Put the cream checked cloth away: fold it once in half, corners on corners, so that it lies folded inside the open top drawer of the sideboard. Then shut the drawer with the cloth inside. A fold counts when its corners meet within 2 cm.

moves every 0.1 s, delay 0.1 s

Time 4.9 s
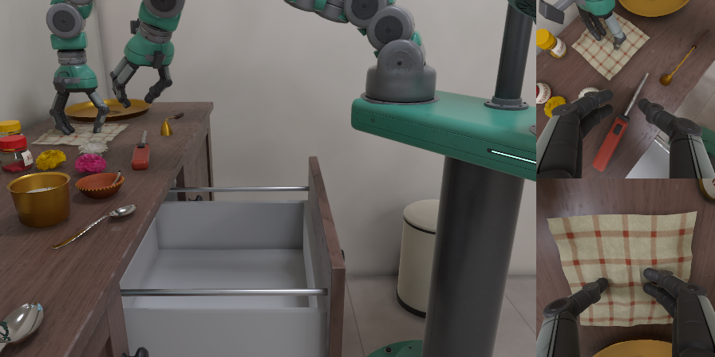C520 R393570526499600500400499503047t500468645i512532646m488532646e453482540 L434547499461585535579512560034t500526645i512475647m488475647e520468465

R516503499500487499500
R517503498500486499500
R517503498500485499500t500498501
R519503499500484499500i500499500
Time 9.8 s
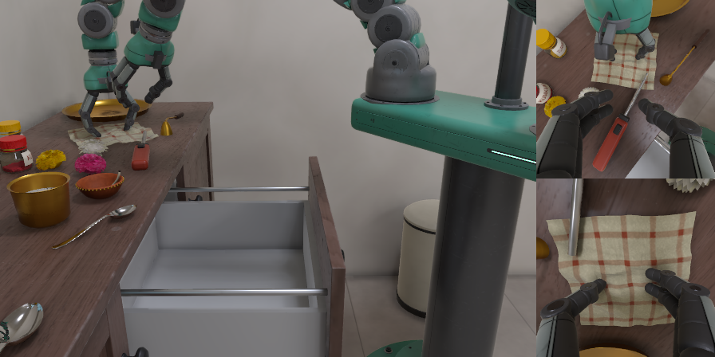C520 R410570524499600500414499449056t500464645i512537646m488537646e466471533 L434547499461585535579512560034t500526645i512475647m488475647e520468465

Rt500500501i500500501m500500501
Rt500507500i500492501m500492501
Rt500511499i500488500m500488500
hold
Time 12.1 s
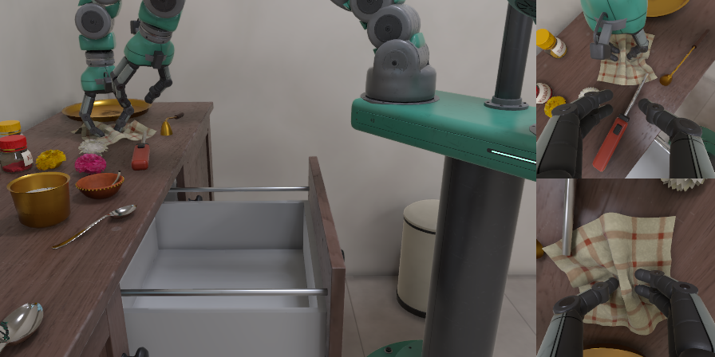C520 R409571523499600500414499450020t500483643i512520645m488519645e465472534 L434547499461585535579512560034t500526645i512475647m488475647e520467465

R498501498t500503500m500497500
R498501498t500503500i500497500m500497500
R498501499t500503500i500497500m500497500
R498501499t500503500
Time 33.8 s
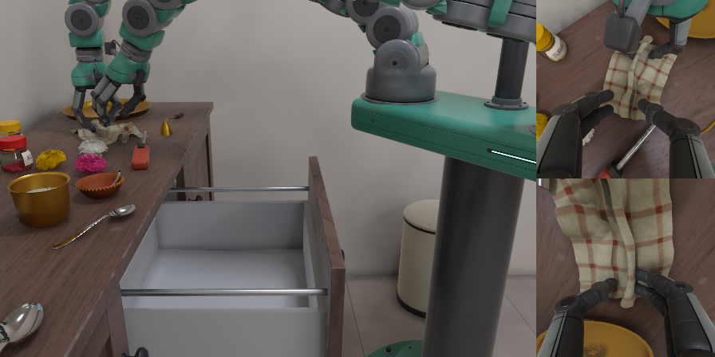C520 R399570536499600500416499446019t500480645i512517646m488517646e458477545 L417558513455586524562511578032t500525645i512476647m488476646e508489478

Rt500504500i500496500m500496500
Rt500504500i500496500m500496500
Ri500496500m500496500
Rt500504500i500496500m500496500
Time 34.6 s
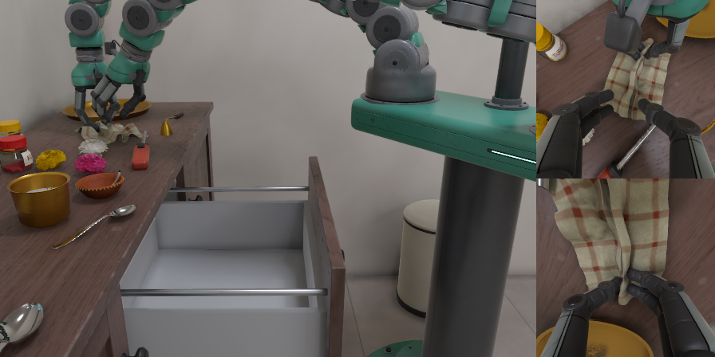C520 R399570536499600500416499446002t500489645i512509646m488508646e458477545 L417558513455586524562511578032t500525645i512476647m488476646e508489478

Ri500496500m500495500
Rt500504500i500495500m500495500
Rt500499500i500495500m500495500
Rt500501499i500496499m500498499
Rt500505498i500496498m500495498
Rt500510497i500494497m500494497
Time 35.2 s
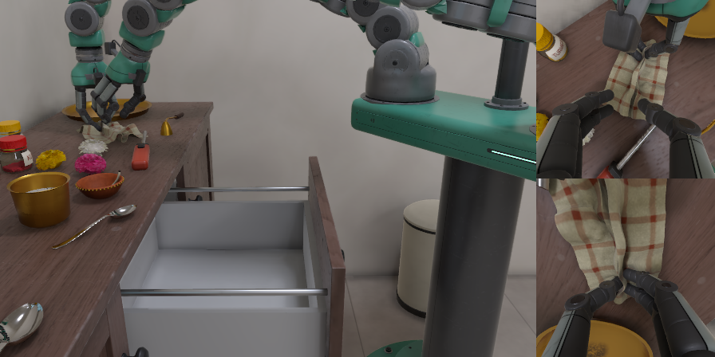C520 R399570536499600500416499446000t500489646i512504647m488503647e458476545 L417558513455586524562511578032t500525645i512476647m488476646e508489478

Rt500511496i500493497m500492497
R500503499
hold
R499503498e498507503
R498503498
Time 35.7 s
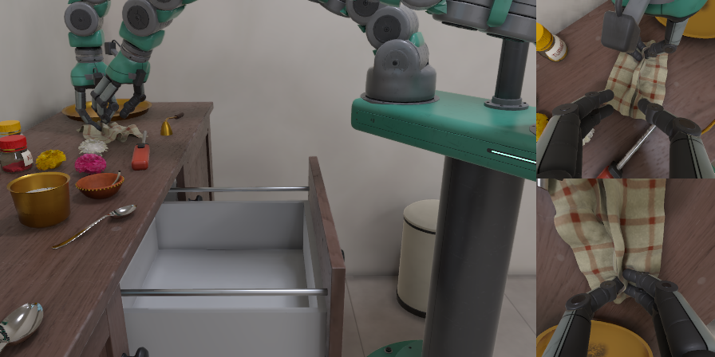C520 R399570536499600500416499446000t500490646i512504647m488503647e457477545 L417558513455586524562511578032t500525645i512476647m488476646e508489478

R497503498
R497503498
R497503498
R496503497
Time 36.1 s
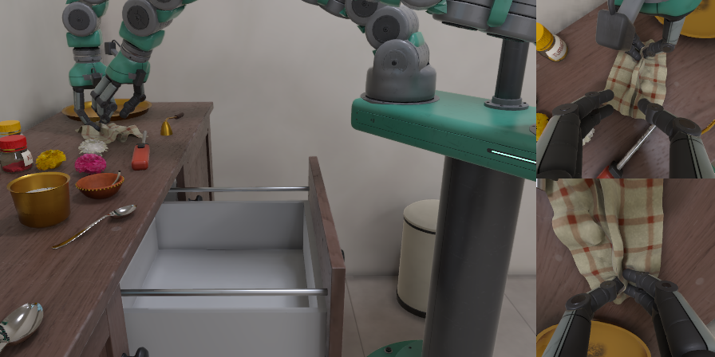C520 R398570535499600500416500446000t500490646i512504647m488503647e457479546 L417558513455586524562511578032t500525645i512476647m488476646e508488478

R496503497
R497503497
R498503498
R498503498
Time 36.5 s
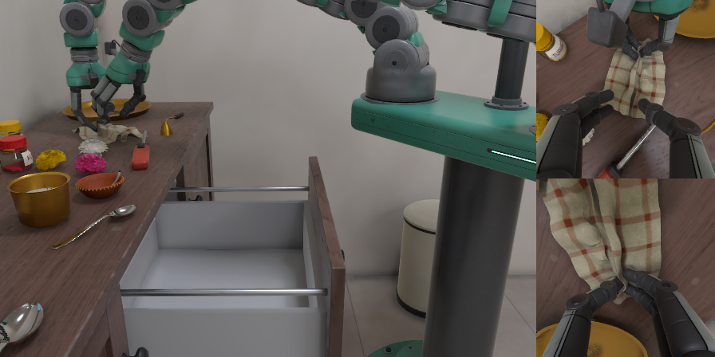C520 R397570534499600500416499446000t500490646i512504647m488503647e456480546 L417558513455586524562511578032t500525645i512476647m488476646e508489478

R498503498
R497503498499500500500
R498503498
R498503498
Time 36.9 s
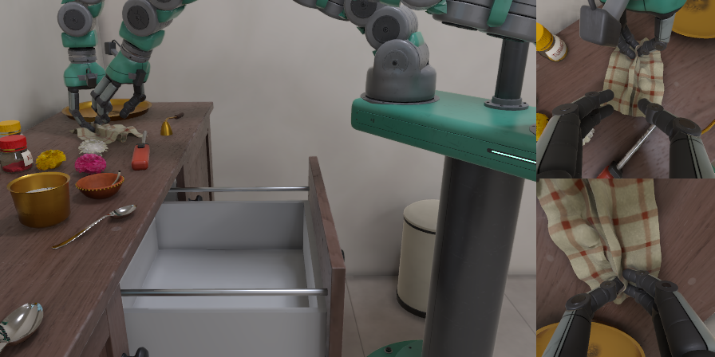C520 R395570534499600500416499446000t500490646i512504647m488503647e455481546 L417558513455586524562511578032t500525645i512476647m488476646e508489478

hold
R499503498500500501500
hold
hold
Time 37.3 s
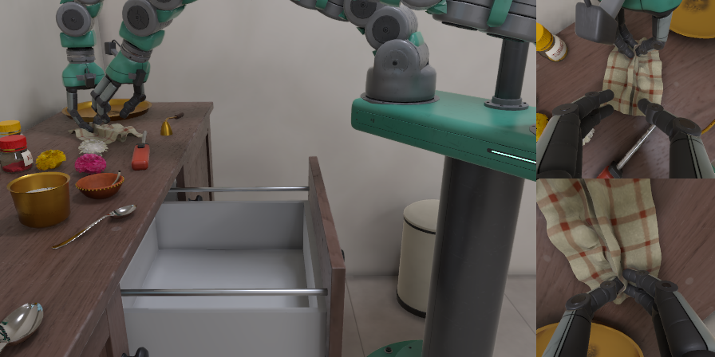C520 R395570533498600499415498447000t500490646i512504647m488503647e455481546 L417558513455586524562511578032t500525645i512476647m488476646e508489478

Rm500492496
hold
L499501500
L499508501
L498516501500500501500
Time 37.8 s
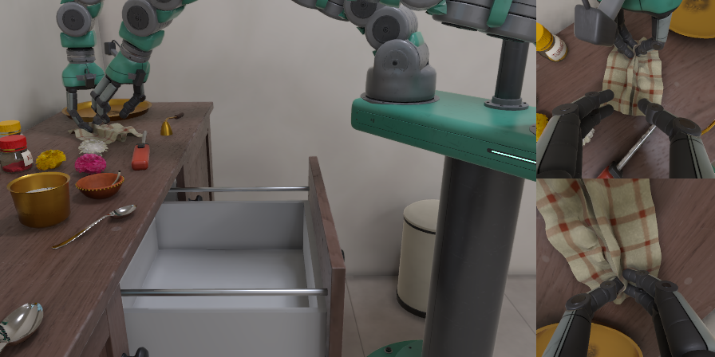C520 R395570533498600499415498447000t500490646i512504647m488503647e455481546 L416558513455586524562511578032t500525645i512476647m488476646e508489478

L498521501501500502500
L498522500
L498519500501500502500
L499516501t500497500i500503500m500502500
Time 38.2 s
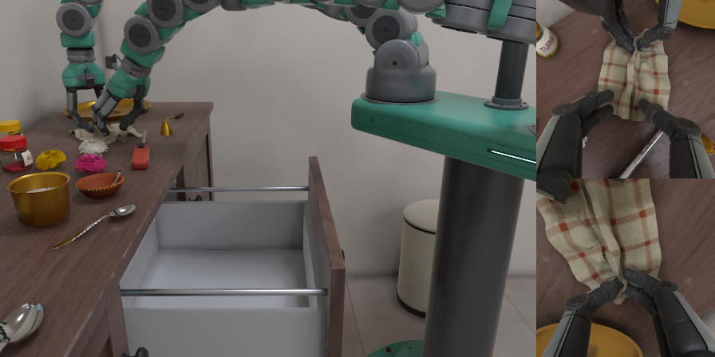C520 R395570533498600499415498447000t500490646i512504647m488503647e455481546 L415566513453585525562511578032t500525645i512476647m488476646e508493478

L499509499t500495500i500505500m500504500
L498504498500501501500
L498501497499502501500t500495500i500505500m500504500
L499500498498502501500t500495500i500505500m500504500
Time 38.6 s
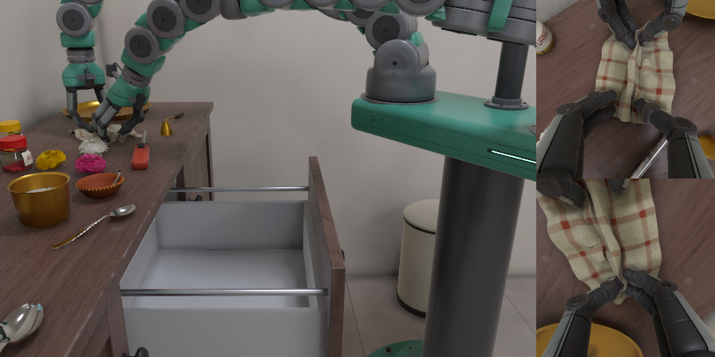C520 R395570533498600499415498447000t500490646i512504647m488503647e455481546 L415569513452584526562512577024t500521645i512480647m488479646e507496477

L500500499498503501500t500495500i500505500m500504500
L500500500498503501500t500495500i500505500m500504500
L500501500498503501500t500495500i500505500m500504500
L501500501498503501500t500495500i500505500m500504500
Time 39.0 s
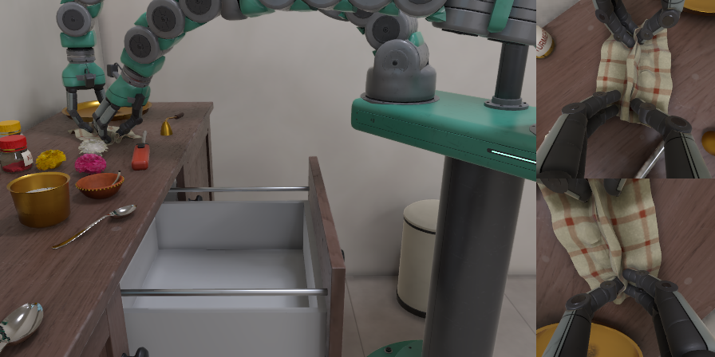C520 R395570533498600499415498447000t500490646i512504647m488503647e455481546 L415569513452584525565515574012t500515645i512486647m488484646e507496477

L502501501t500495500i500505500m500504500
L502501502t500495500i500505500m500504500
L502501503t500495500i500505500m500504500
Lt500495500i500505500m500505500
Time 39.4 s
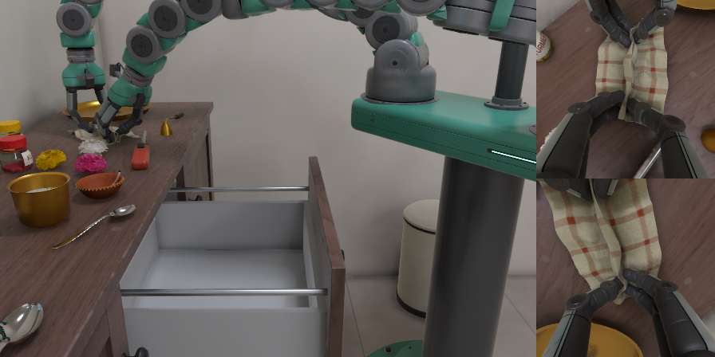C520 R395570533498600499415498447000t500490646i512504647m488503647e455481546 L415569513451584525567517573002t500509645i512492647m488486647e508495477

L501502502t500495500i500505500m500505500
L501502501t500494500i500506500m500506500
Li500507499m500507499
R500502499499500499500 L501502502t500498499i500504498m500508499
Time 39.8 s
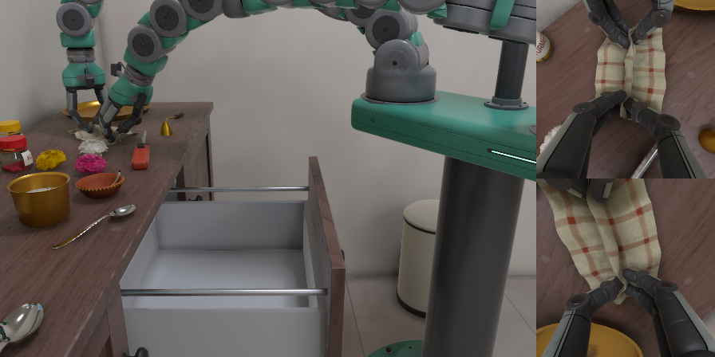C520 R395570533498600499415498447000t500490646i512504647m488503647e455481546 L416569513451584525567517573000t500506647i512493649m488488648e508495478

R500498500496500499500 L501498502t500498498m500509498
R500492501493499498500 L500493501
R500486502491499497500 L499487500m500508499
R499484501489499497500 L500484500m500507499
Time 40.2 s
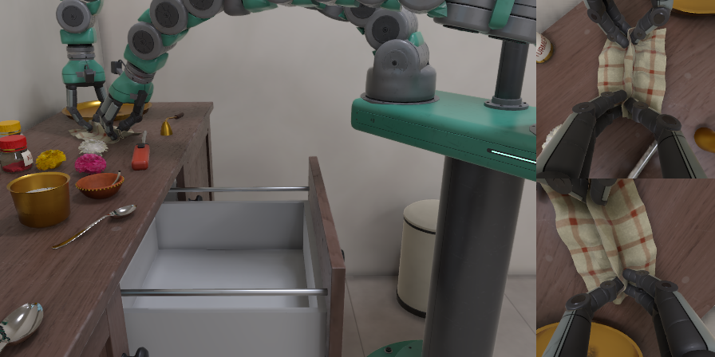C520 R395568533500600493416496446000t500490646i512504647m488503647e454481549 L416567514452584525567517573000t500507647i512494648m488493648e508494478

R499483502489500497500 L500484500t500495498i500504498m500503498
R500485502490500497500 L500485500t500491496i500507497m500505497
R500491501 L500491500t500488495i500510496m500508496
Lt500488495m500509496
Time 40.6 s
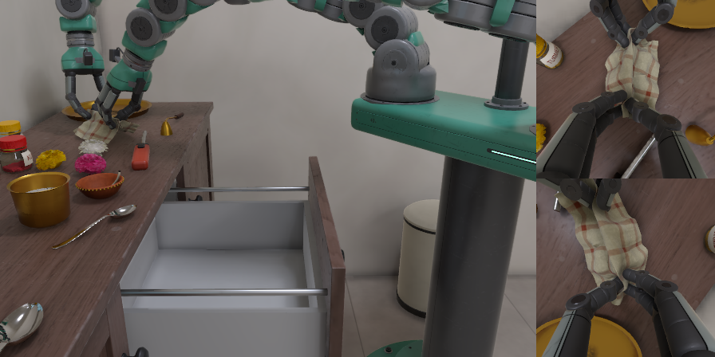C520 R395562533504598479416492447000t500490646i512504647m488503647e453480557 L416561514451584525567517573000t500507647i512494648m488494648e509490478

R499500500499500500500
L500499500
hold
hold
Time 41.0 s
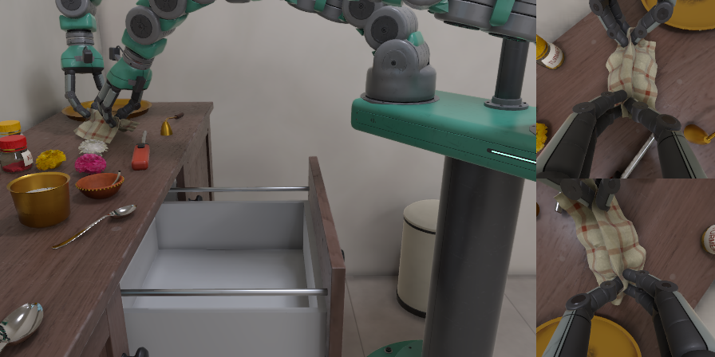C520 R394561533504598478416492447000t500490646i512504647m488503647e453481559 L416561514452584525567517573000t500507647i512494648m488494647e509490478

hold
R503490500500501500500 L502490499500501500500
R506479500 L505480499
R509468500500502500500 L508468498500502500500
R512463500500503500500 L510464497500503500500
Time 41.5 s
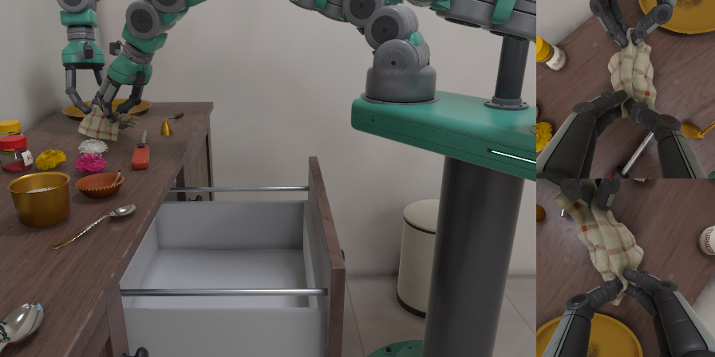C520 R396557533504597478415491448000t500490646i512504647m488503647e454477559 L417557514452584526567517572000t500507647i512494648m488494647e510487478

R519464494500505499500 L514464491500505500500
R524467487500506499500e525462483 L519467484500507500500
R530479478499506499500e529467477 L523477473499509499500
R534489474498505499500e531471470 L526489466498510498500
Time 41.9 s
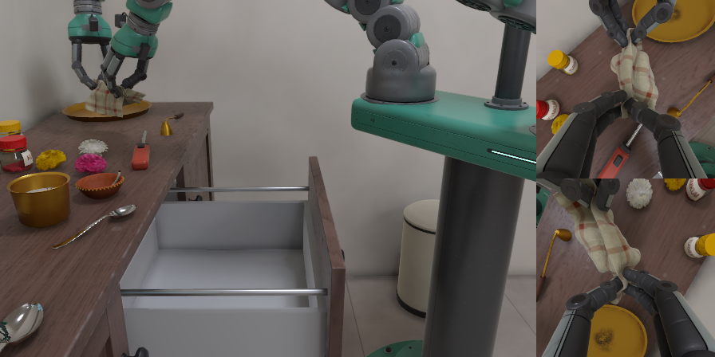C520 R403543531502597478412491453000t500490646i512504647m488503647e462461554 L422543510453584528572517568000t500507647i512494648m488494647e515473474

R538497468498505499500e532474462 L528496461498512497500
R539498466497505499500 L530499458498513497500
R541499464497505499500 L530498456498513498500
R541499464497505499500 L531500457497512497500
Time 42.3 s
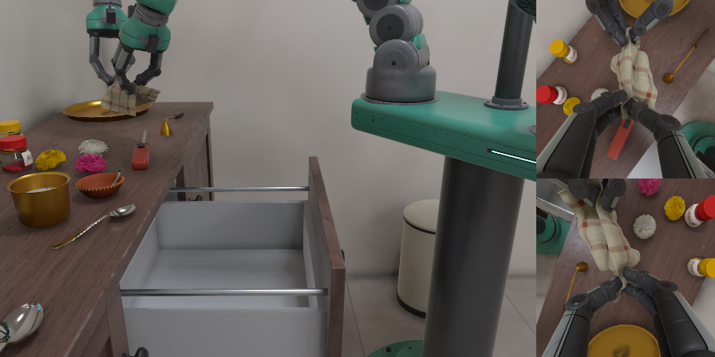C520 R417541518501597474409491460000t500490646i512504647m488503647e476450539 L434540495460585533582517555000t500507647i512494648m488494647e522463463

R542500463497505499500 L531499457497513497500
R541500463497505500500 L531501458497513497500
R541499462497504500500 L531501457497513498500
R542500462497504499500 L530499458497513498500
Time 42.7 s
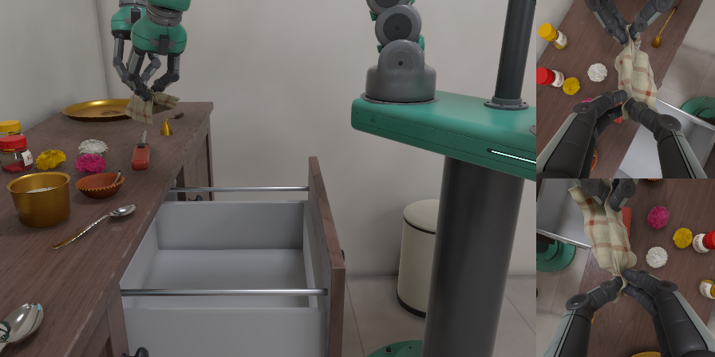C520 R434540503499595470406488468000t500490646i512504647m488503647e490443522 L447540477468588536591517539000t500507647i512494648m488494647e528456452

R541500462498505500500e539493465 L531500457497513498500
R542500462498505500500e541495466 L530500458497513498500
R542499462497505500500e542495469 L530500458496513498500
R542499463497505500500e541495473 L530500458496512498500
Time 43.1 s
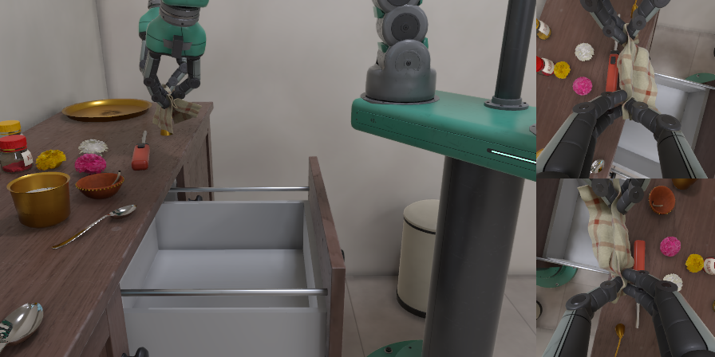C520 R451540487496594466404487475000t500490646i512504647m488503647e506439508 L459540459476589538596517521000t500507647i512494648m488494647e533451441

R541502462497505500500e541497474 L530502459496513498500
R543505462497506500500e542499475 L529505459497513498500
R542512463498508500500 L528513462498513499500
R539522466499510500500 L527522465499513499500
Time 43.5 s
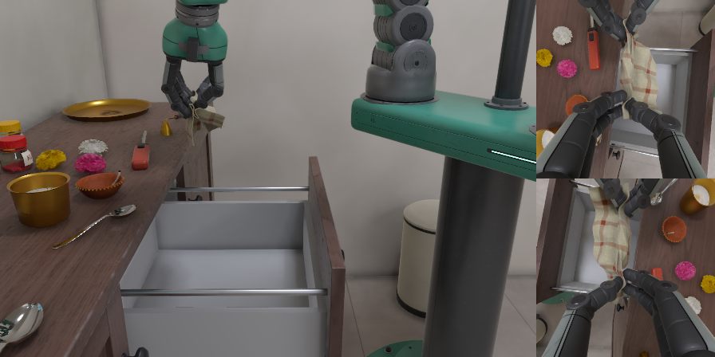C520 R468541471492592462403485483000t500490646i512504647m488503647e524438497 L471540442484592537599516503000t500507647i512494648m488494647e537449431

R533533473500508500500 L523533473499510499500
R525542480e502517484 L519541480
R516548488e484520490 L515548488
R510550494e470522497 L511552493
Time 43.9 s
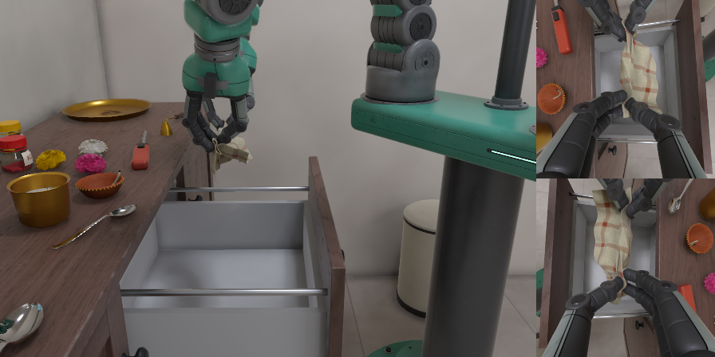C520 R482554459488592462401484494000t500490646i512504647m488503647e532442489 L481553431490592538598515489000t500507647i512494648m488494647e538454422

R507552498e460524503 L507554498e490532498
R506554500e457530505 L505554499
R507554502e466537495 L506553500
R507553502e485544477 L506553500
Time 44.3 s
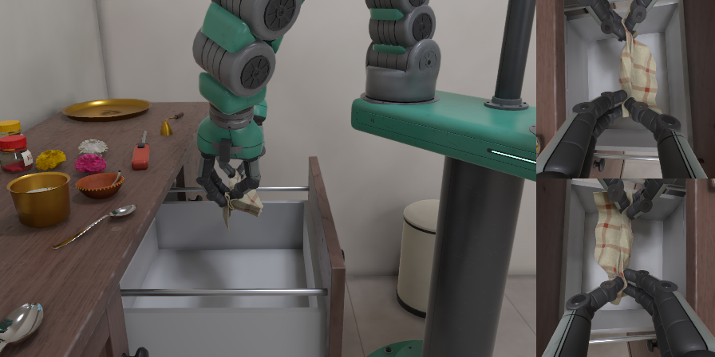C520 R485575457488592462401485494000t500490646i512504647m488503647e517453489 L484575429490592538598515490000t500507647i512494648m488494647e534466419

R504550501e501547466 L505551500
R503545499500500500500e506547466 L504545500
R502536500e505539475 L503536500
R502527499e504530483 L503528500
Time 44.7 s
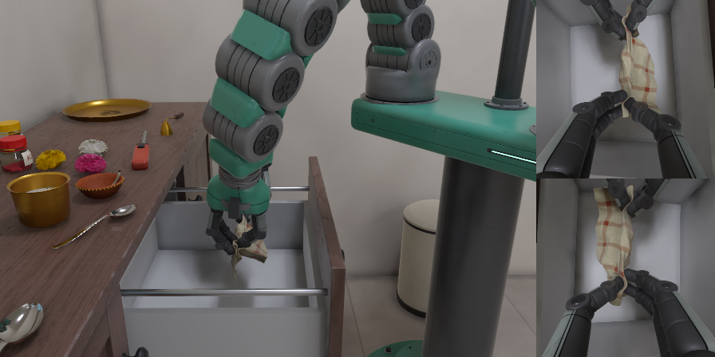C520 R487596458488592463401485494000t500490646i512504647m488503647e514471479 L486595429490592538598515490000t500507647i512494648m488494647e529481416

R501516499e503518491 L502517499
R501507499e502508496
Re501501499
L499499500
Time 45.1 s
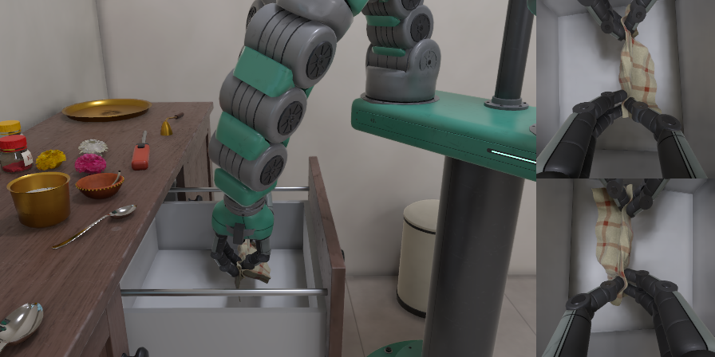C520 R488604458488592463401485494000t500490646i512504647m488503647e515480474 L488604429490592538598515490000t500507647i512494648m488494647e528487415

hold
L500500500
hold
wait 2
R499510500 L499510500
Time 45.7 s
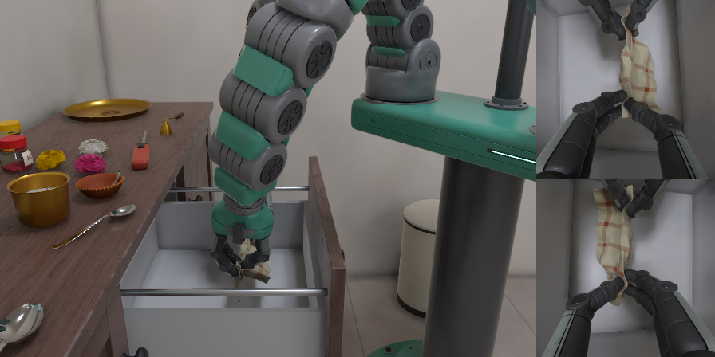C520 R488604458488592463401485494000t500490646i512504647m488503647e515480474 L487603429490592538598515490000t500507647i512494648m488494647e528487415

R498521500 L498521500
R495526501 L495527500
R490524501 L491525500
R484521501 L485521500
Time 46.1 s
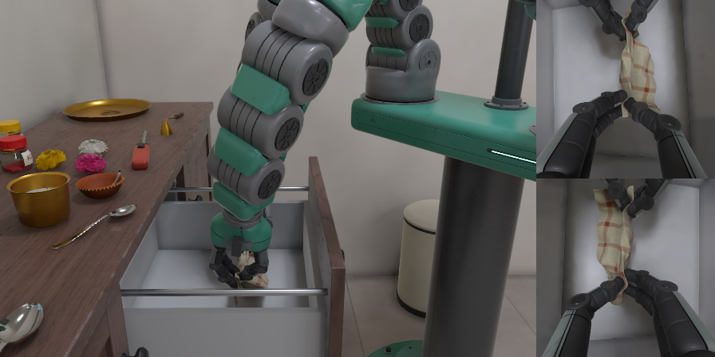C520 R487611458488592463401485494000t500490646i512504647m488503647e513487472 L486610429490592538598515490000t500507647i512494648m488494647e526493414

R480516501 L480516500
R478513501 L478514500
R478513501 L479513500500500501500
R481513500 L481513500
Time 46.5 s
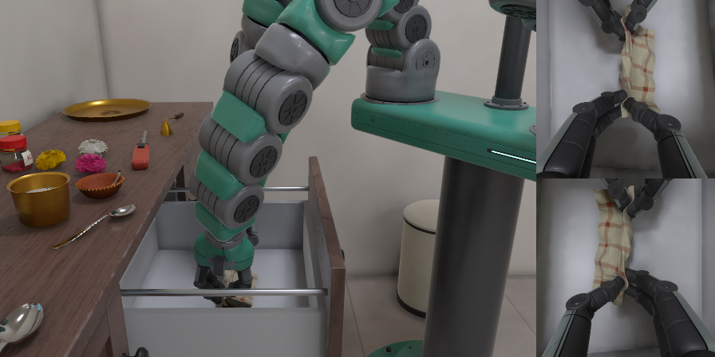C520 R479618458489592463401485494000t500490646i512504647m488503647e505494474 L479617429491592538598514489000t500507647i512494648m488494647e522502412

R484512501 L483512500
R485510500 L486511500
R487508500 L487509499
R492505501
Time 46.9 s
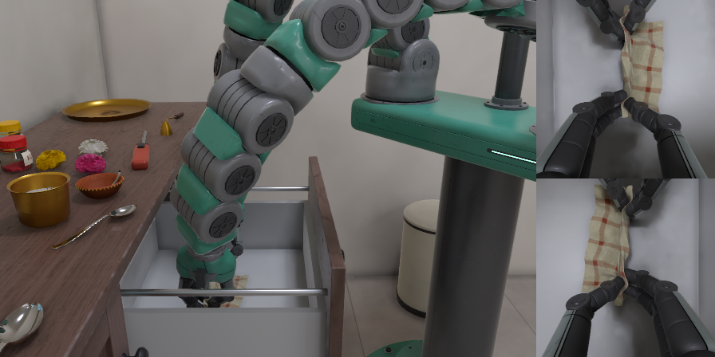C520 R472623458489592463401485494000t500490646i512504647m488503647e497498477 L472623429491592538598514489000t500507647i512494648m488494647e519510411

R498503501 L498503500
hold
hold
hold
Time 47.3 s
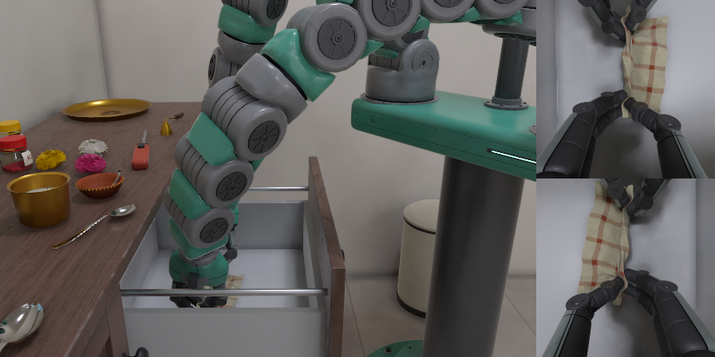C520 R470624458488592463401485494000t500490646i512504647m488503647e495500478 L470624429490592538598515489000t500507647i512494648m488494647e518512411

hold
R501500501t500508496i500495497m500495497 L502500500t500491495i500508496m500507497
R503500501t500501498i500503498m500503498 L503500500t500500497i500500498m500499498
R504499500t500493500i500512500m500513500 L503500500t500510499i500490499m500490499
R503499500t500489500i500514500m500515500 L503499499t500513500i500487500m500487500
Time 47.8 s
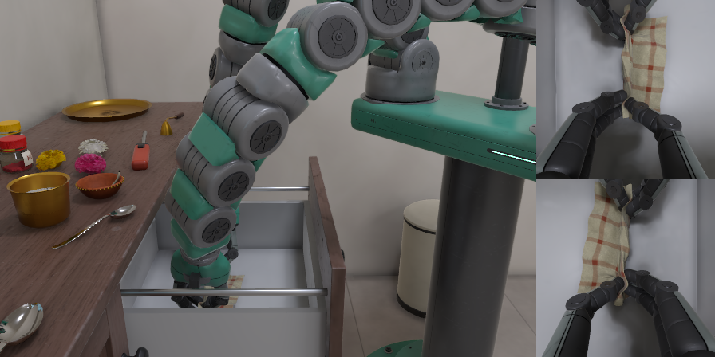C520 R471624458488592463401485494000t500491645i512505647m488504646e496500478 L470624429490592538598515490000t500507646i512494647m488494647e518512411

R503499500t500490501i500512501m500513501 L503499499t500512500i500488500
R503499500i500506500m500507500 L503499500t500506500
R503499500 L503499500
R503498500 L502497500i500499500
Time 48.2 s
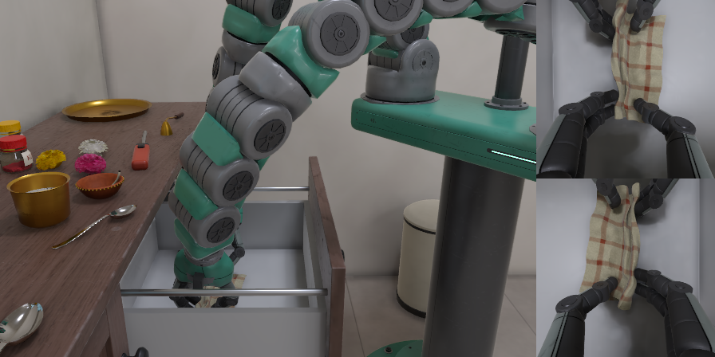C520 R472624458488592463401485494021t500480646i512519647m488518647e497499477 L472624429490592538598515489021t500520645i512482647m488482647e519511411

R502492500 L501492499
R501486500e501485502 L501486499
R501481502e501481504 L501481497
R502480505e503480506 L502479494
